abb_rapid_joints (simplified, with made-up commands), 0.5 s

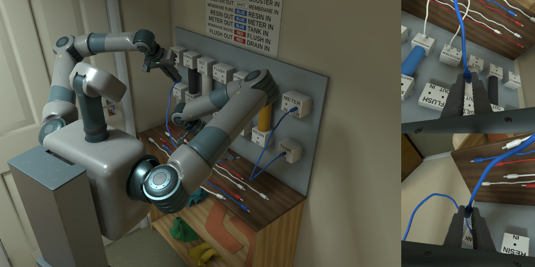R joints 116 13 -117 125 -90 104 -36, 515 -174 248, 34 -63 -70, 69 67 -27, 15. L joints 123 43 -94 115 -95 81 -89, 641 183 456, 61 -7 -79, -22 94 -26, 14. Torso joints 708. Base. Camera -459 -746 1042, 69 50 -52, 58 -81 -2
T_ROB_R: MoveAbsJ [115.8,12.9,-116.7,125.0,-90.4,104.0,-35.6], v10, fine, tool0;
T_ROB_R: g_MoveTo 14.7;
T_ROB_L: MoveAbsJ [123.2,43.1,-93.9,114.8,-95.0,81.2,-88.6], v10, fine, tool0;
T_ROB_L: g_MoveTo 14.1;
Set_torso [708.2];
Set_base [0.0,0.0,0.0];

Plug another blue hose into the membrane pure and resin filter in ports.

T_ROB_R: MoveAbsJ [114.0,15.0,-119.2,114.0,-105.8,95.7,-67.8], v200, fine, tool0;
T_ROB_R: g_MoveTo 0.0;
T_ROB_L: MoveAbsJ [117.1,38.9,-87.7,103.4,-89.9,69.1,-111.2], v200, fine, tool0;
T_ROB_L: g_MoveTo 0.3;
Set_base [0.2,-0.1,0.0];
